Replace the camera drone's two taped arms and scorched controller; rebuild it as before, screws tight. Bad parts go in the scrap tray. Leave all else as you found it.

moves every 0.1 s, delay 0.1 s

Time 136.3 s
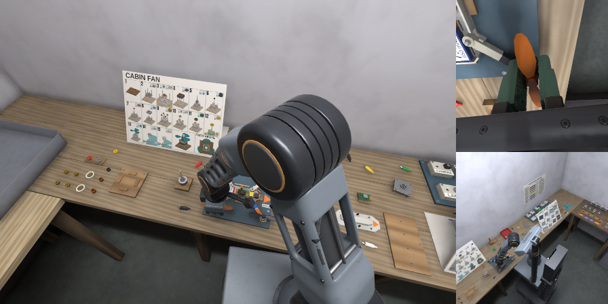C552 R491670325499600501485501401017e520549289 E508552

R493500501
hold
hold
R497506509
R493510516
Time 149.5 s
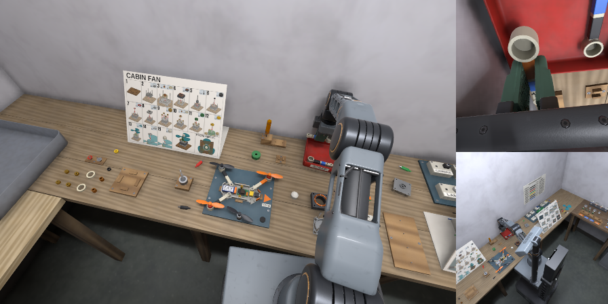C552 R597669401501600505470505405011e572588325 E508552

R504504496495498501500
R508505489495494501500
R511510485
R511513487
R507520493
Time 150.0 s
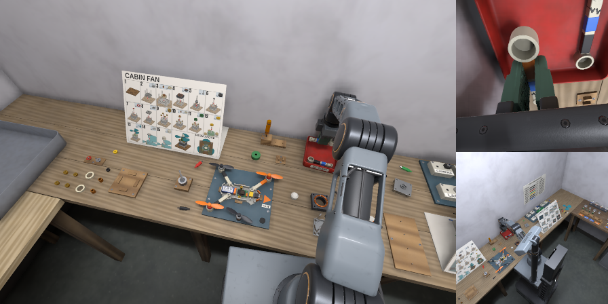C552 R600671396500600500475500403011e573588324 E508552

R502524497
R500523500
R500520500
R500512500
hold
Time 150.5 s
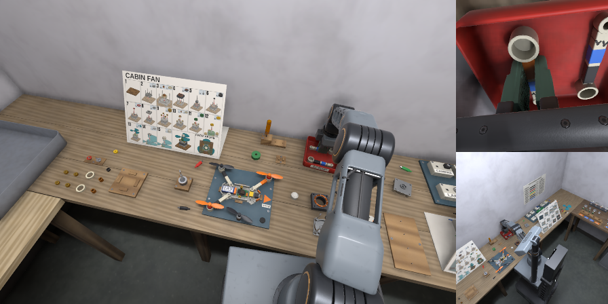C552 R602682394500600500475500403011e575593325 E508552

hold
hold
R499500500500499500510
hold
R500500500
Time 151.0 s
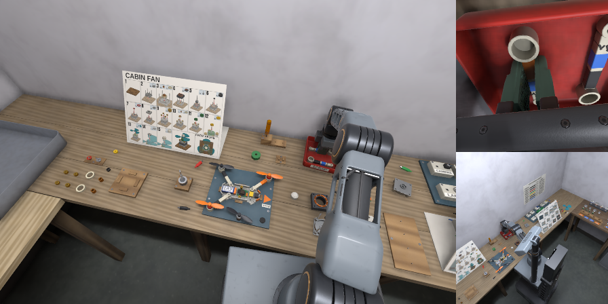C552 R602683394500600500476500403011e575594325 E508552

hold
hold
hold
R500475500500500500504
R499453499500497500500
R491455489501480500500
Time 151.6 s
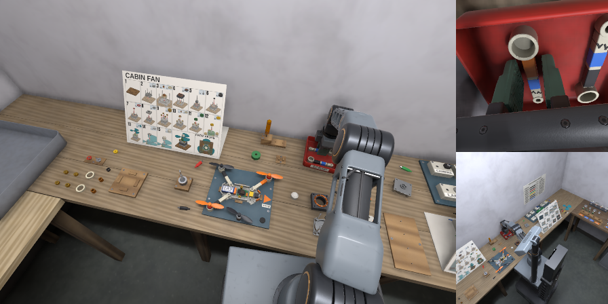C552 R602680394500600500476500403025e574591324 E508552

R480473477500462500500
R471484467500454500500
R465489460500452500500
R461493456499452500500
R459495458499452500500
